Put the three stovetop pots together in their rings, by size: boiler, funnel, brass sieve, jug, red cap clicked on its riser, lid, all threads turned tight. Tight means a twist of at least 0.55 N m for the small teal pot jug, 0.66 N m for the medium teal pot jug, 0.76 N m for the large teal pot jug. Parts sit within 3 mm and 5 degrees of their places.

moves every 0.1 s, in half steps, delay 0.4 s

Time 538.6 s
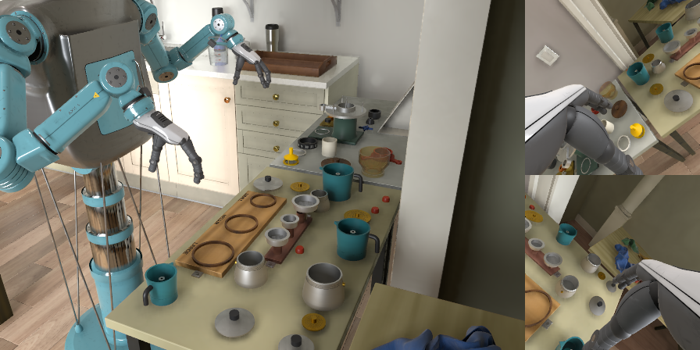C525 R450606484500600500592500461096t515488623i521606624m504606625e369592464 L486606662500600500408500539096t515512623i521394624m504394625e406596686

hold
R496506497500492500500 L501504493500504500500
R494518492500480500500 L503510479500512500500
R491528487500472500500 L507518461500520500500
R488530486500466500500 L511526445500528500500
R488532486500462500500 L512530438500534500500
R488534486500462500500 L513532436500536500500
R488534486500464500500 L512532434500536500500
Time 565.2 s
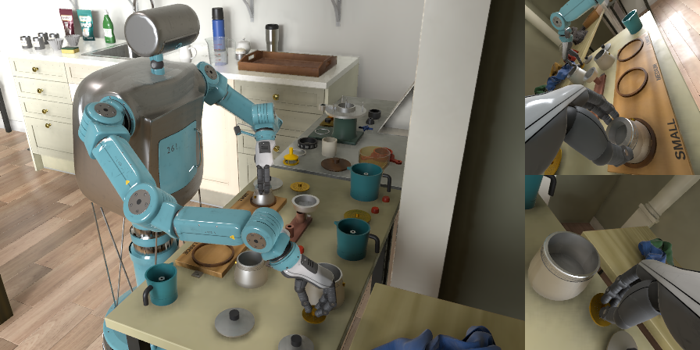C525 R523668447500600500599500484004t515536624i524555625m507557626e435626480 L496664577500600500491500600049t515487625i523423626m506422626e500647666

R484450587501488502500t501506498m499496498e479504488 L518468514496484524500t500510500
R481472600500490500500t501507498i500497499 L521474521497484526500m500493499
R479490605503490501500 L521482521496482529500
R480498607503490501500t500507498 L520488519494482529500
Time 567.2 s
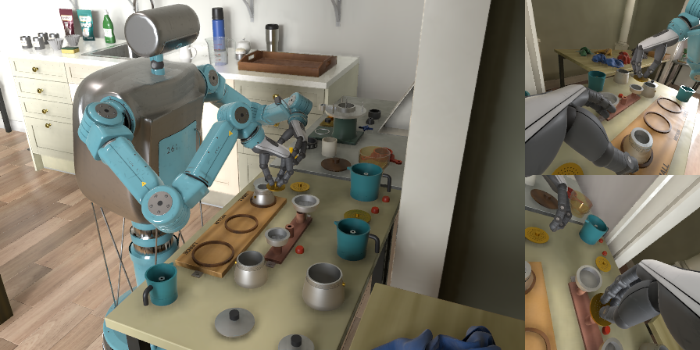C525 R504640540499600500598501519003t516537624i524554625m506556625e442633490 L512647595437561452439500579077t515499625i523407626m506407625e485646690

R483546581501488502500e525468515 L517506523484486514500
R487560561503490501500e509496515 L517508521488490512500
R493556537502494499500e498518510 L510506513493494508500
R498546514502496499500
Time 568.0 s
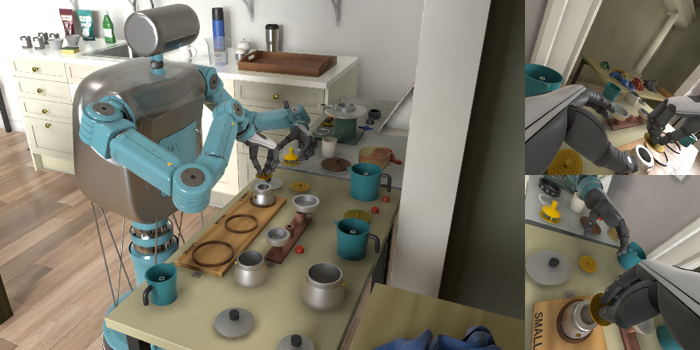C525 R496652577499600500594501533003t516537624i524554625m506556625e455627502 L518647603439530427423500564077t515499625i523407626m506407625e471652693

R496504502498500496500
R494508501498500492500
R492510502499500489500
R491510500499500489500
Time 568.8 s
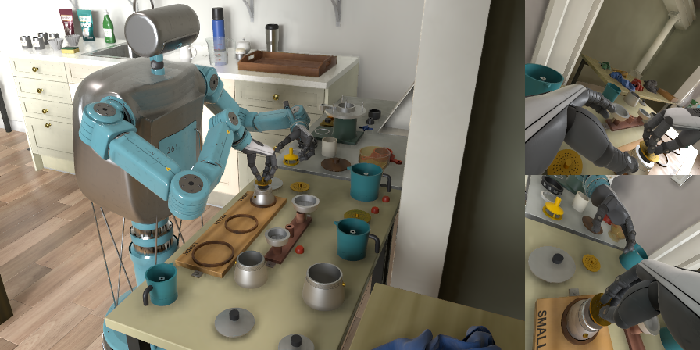C525 R495656577506600500594495534003t516537624i524554625m506556625e453630501 L518647603439530427423500564077t515499625i523407626m506407625e471652693

R500510500
R500510500
R500508500
hold
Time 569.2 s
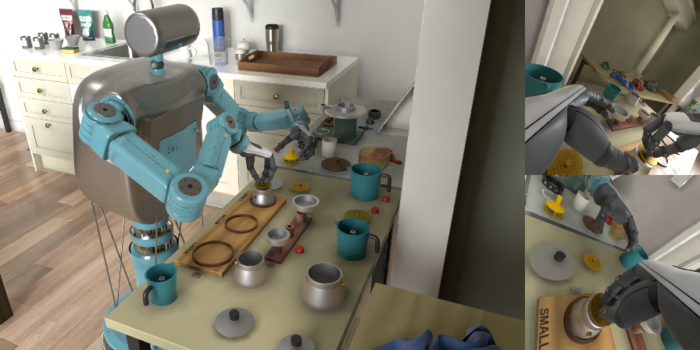C525 R495658577507600499594493534003t516537624i524554625m506556625e451632500 L518647603439530427423500564077t515499625i523407626m506407625e471652693

hold
hold
hold
R500500500t499504499i499498500m500497499
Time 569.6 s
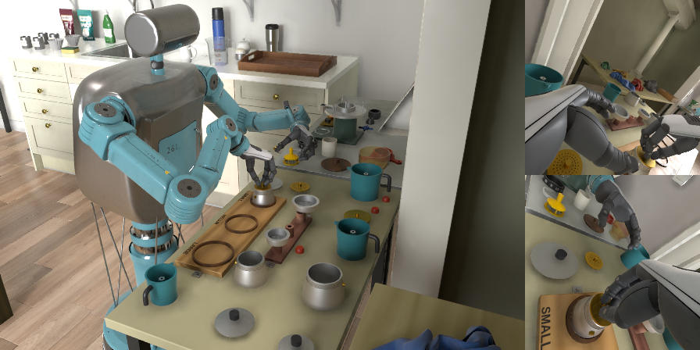C525 R495660577507600500594493534003t516537624i524554625m506556625e451633500 L518647603439530427423500564077t515499625i523407626m506407625e471652693

Rt500501500i500499500m500499500
Rt500499500i500501500m500501500
Rt500499500i500502500m500501500
R500500500t500498500i500503500m500502500
Rt500497500i500503500m500503500
Rt500493500i500508500m500507500
R500496500t500491500
R500484500t500491500
R498470496500498500500t500497500m500501500
R491470480500494500500t500495500i500506500m500506500
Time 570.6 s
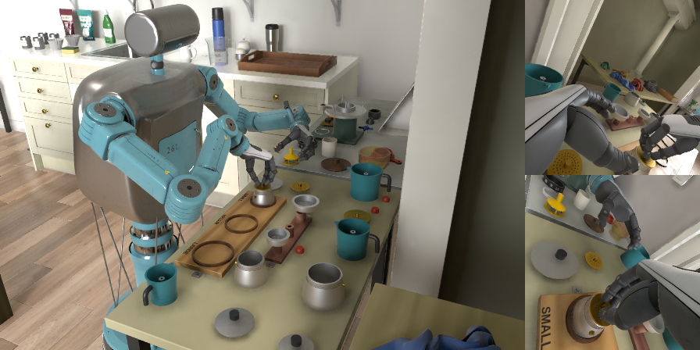C525 R495660577507600499594493534009t516535624i524558625m506560626e451633500 L518647603439530427423500564077t515499625i523407626m506407625e471652693

R482476462500488500500t500491500i500511500m500511500
R477486456500478500500t500485500i500516500m500516500
R477494456498468501500t500482500i500518500m500517500
R476496454499464503500t500482500i500518500m500518499e450478437
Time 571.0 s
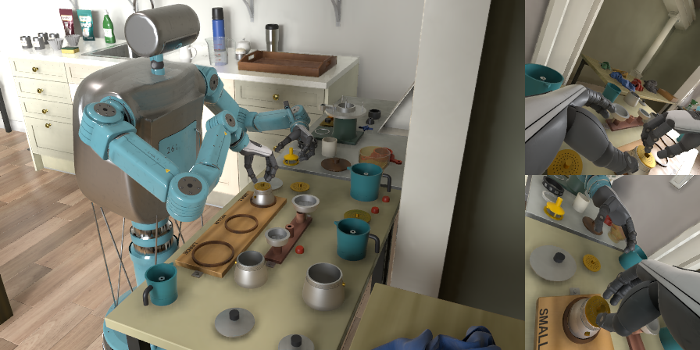C525 R495656577507600500594493535023t516526624i524564625m506565626e452631500 L518647603439530427423500564077t515499625i523407626m506407625e471652693

R474496450501464502500t500482500i500518500m500518499e443476436
R469498444501464502500
R467500438499464503500m500507500
R467500434499462503500
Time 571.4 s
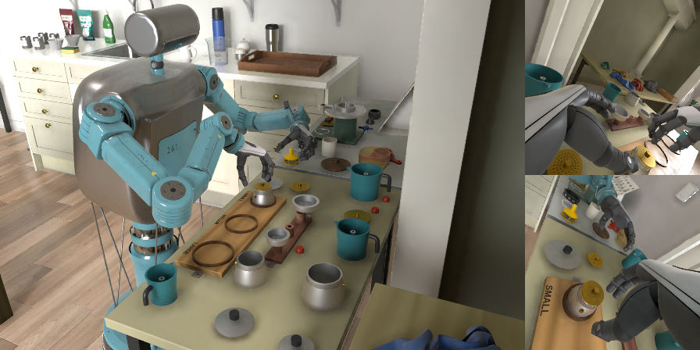C525 R490653567507600500586494551058t515510624i524583626m506583626e445629490 L518647603439530427423500564077t515499625i523407626m506407625e471652693

R466502432499462503500
R465502430499464503500
R463500431499462503500
R463500431499462503500
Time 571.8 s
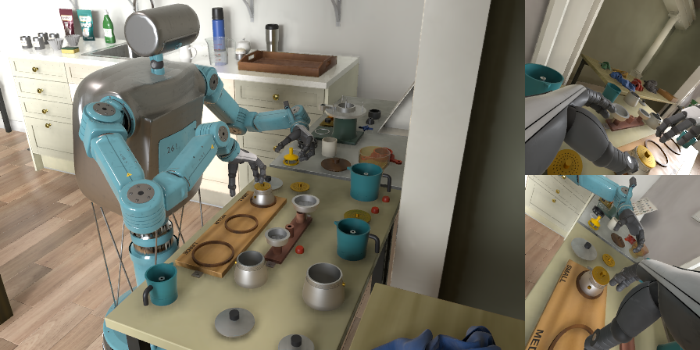C525 R483653555506600502569495572087t515495624i524598626m507598625e432624476 L518647603439530427423500564077t515499625i523407626m506407625e471652693

R464500433498462501500
R464500433498462501500
R464500433499462503500
R463500431499462503500
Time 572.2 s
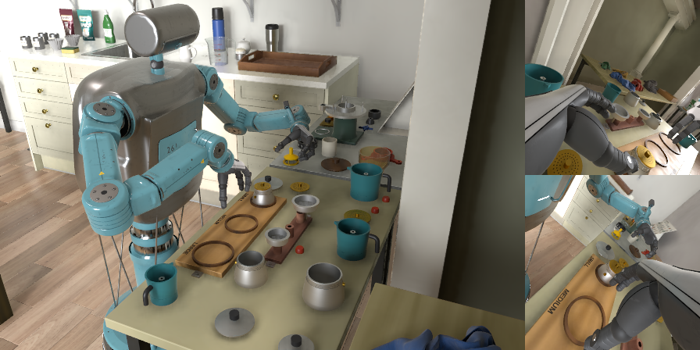C525 R475653540504600503547496588088t515495624i524598626m507598625e416619468 L518647603439530427423500564077t515499625i523407626m506407625e471652693

R463500431498462501500
R463500431498462501500
R464500433498462501500
R464500433496462502500
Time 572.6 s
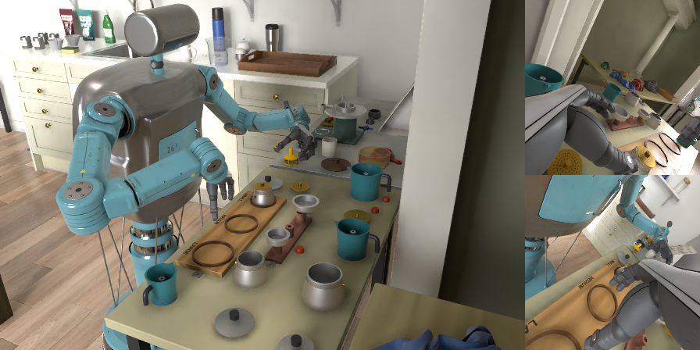C525 R468653526502600503521496598088t515495624i524598626m507598625e405616464 L518647603439530427423500564077t515499625i523407626m506407625e471652693

R464500433496462502500
R464500433498462501500e488486497
R465502430498462501500e488486497
R465500430496462502500
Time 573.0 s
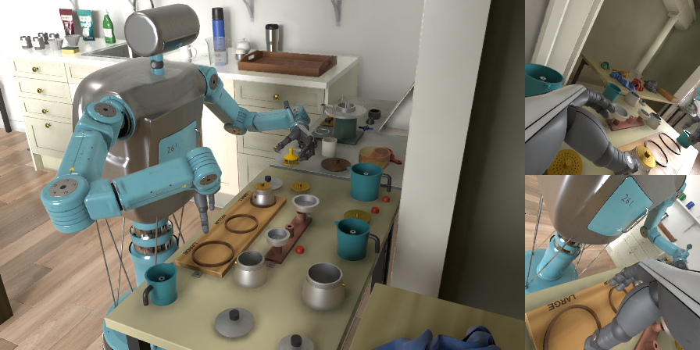C525 R460653511501600503493497600088t515495624i524598626m507598625e399614463 L518647603439530427423500564077t515499625i523407626m506407625e471652693

R464500433496462502500
R466502437497464499500
R470502441497464499500
R473502447496464502500
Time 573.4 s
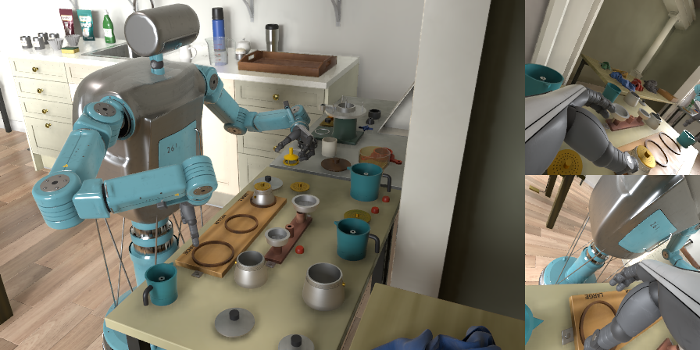C525 R452653497500600503466498594088t515495624i524598626m507598625e395611462 L518647603439530427423500564077t515499625i523407626m506407625e471652693

R475502452496464502500e499488498
R477504456497468499500e494474496
R479506459497474499500e489470496
R481510465498482501500e492478497
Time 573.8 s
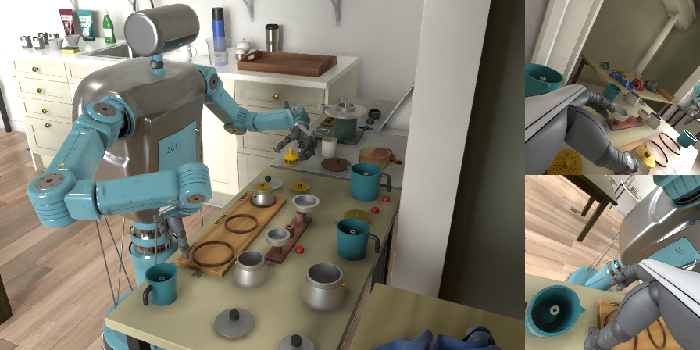C525 R445653483500600501442499581088t515495624i524598626m507598625e393610462 L518647603439530427423500564077t515499625i523407626m506407625e471652693

R485512472498488501500e493486499
R491508485
R497504495500498500500
hold
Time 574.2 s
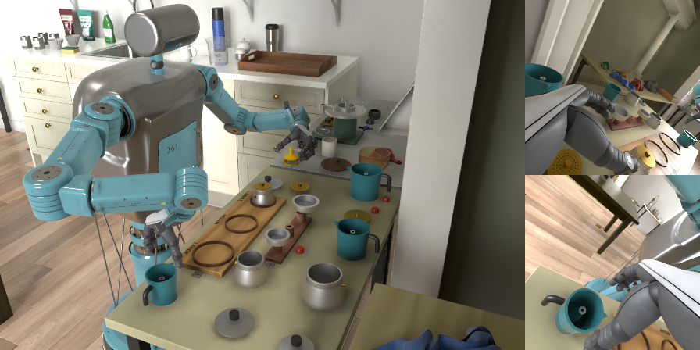C525 R440654474500600500426500567088t515495624i524598626m507598625e392606462 L518647603439530427423500564077t515499625i523407626m506407625e471652693

hold
R498506501
R498514501
R498524501
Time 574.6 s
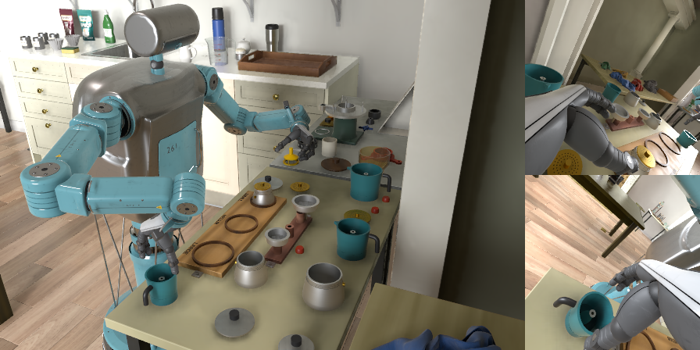C525 R438655471500600500423500564088t515495624i524598626m507598625e391604462 L518647603439530427423500564077t515499625i523407626m506407625e471652693

R500532500t500503500i499498500m500497500
R500536500t500505501i499499500m500498500
R501536502t500518501i499492501m500491500
R501526502t500503500i500497500m500497500
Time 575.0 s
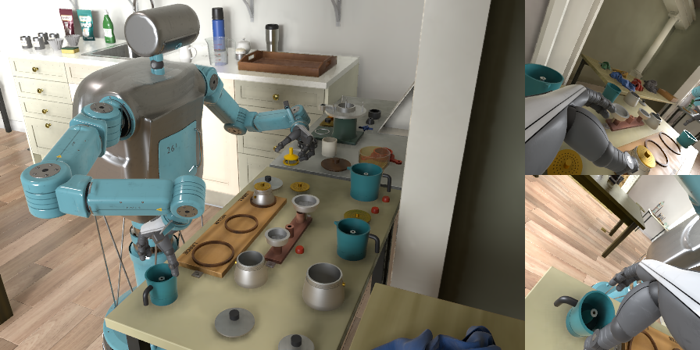C525 R438657471500600500423500564088t515495624i524598626m507598625e391605462 L518647603439530427423500564077t515499625i523407626m506407625e471652693

R500514500t500509500i500495500m500494500
R500506500t501520498i500489500m500489499
R500504500t502537494i499481499m499481497
Rt502539491i499479498m499479496
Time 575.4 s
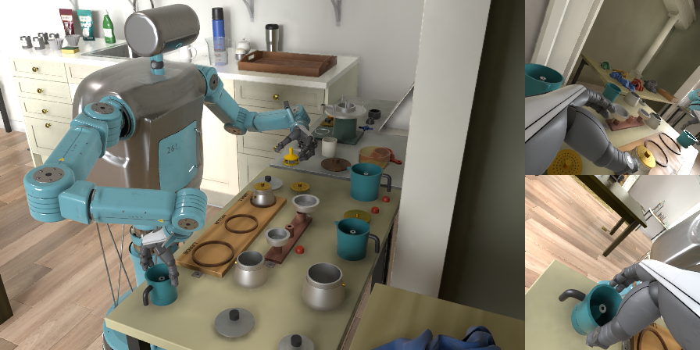C525 R438665471500600500423500564073t515505625i523593626m506593625e391607462 L518647603439530427423500564077t515499625i523407626m506407625e471652693

Rt503540490i499476498m500477496
Rm500477496
Ri498476498
Rt503540489
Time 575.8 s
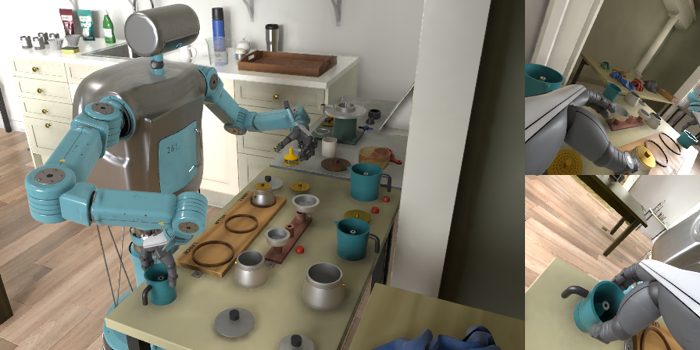C525 R438666471500600500423500564063t516511625i524589626m506588625e392607462 L518647603439530427423500564077t515499625i523407626m506407625e471652693

hold
hold
R500482500 L491496491
R501462502 L482496480
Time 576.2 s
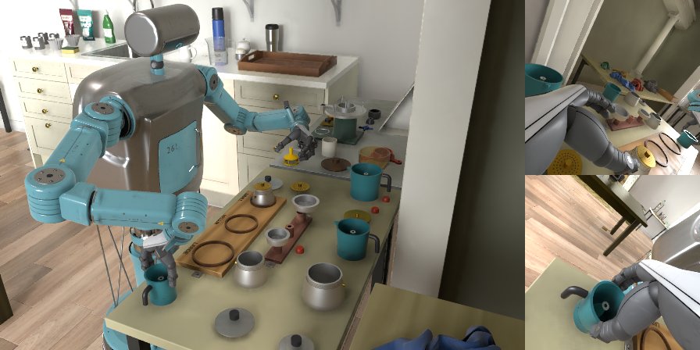C525 R438666471500600500423500564062t516510625i524588626m506587625e391607462 L518647603439530427423500564077t515499625i523407626m506407625e471652693

R505434511499498498500 L470512470499500498500
R514416524499494498500e512464497 L465536463
R526416545500492500500e530460497 L468558464
R538428566501494502500e548468499 L475570470502500499500
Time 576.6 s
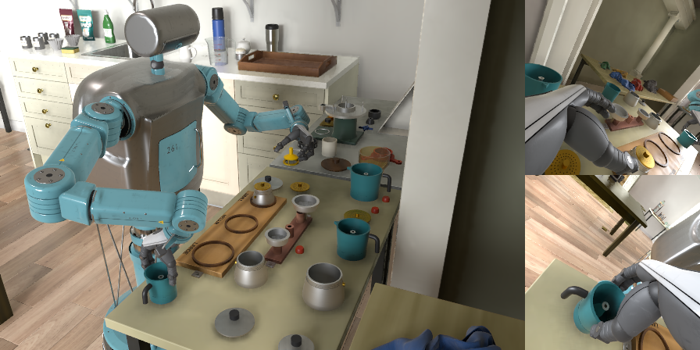C525 R438664471500600500423500564062t516510625i524588626m506587625e391607462 L517647602439530427423499564077t515499625i523407626m506407625e471652693

R546452584501494502500e561482502 L473570466
R551472593500494500500e571490506 L466562461
R552486597500494500500e578496512 L464548457
R553490599502494499500e583498516 L466536461
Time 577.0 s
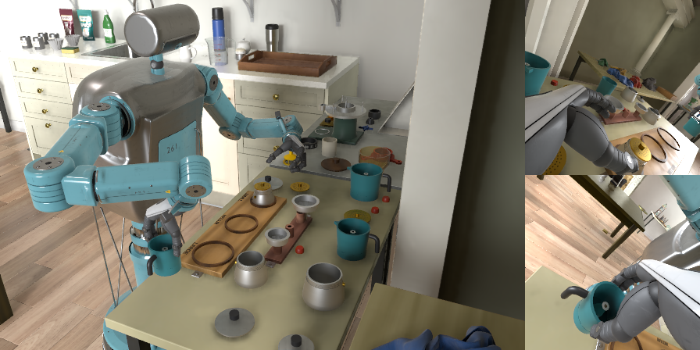C525 R442647478500600499421501561062t516510625i524588626m506587625e394601461 L510656594439530427423500564077t515499625i523407626m506407625e467655690

R553492599502494499500e586498523 L470526464
R555494598502494499500e590498531 L472518464
R555494598502494499500e591496539 L476510472
R553494599e590496546 L482508480i500502500m500503500
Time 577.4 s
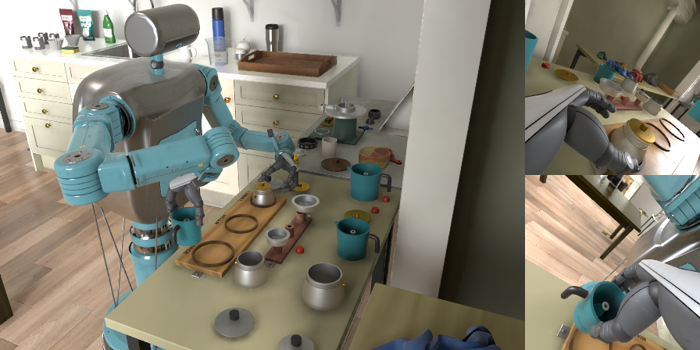C525 R453642498500600499418501557062t516510625i524588626m506587625e408598463 L503668586439531427423500564077t515499625i523407626m506407625e461661685

R554492596500496500500e586494552 L490504489t500497500i500504500m500505500
R554492596502494499500e586494561 L496502495m500505500
R553492599502494499500e581494568 Li500504500m500505500
R553492599502494499500e578494576 Lt500497500i500504500m500505500
